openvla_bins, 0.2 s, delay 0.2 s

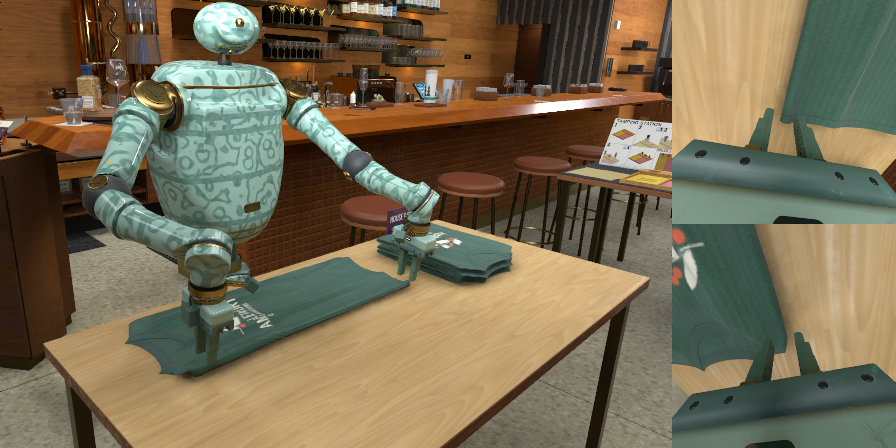R -248 244 1024, -12 92 37, 67 35 -65, 29. L 189 131 1430, -12 92 38, -66 -36 65, 29. Base. Camera 597, 3 -95 -30

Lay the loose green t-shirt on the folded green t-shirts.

128 121 130 127 139 132 68 125 124 124 125 138 129 68 128 128 128
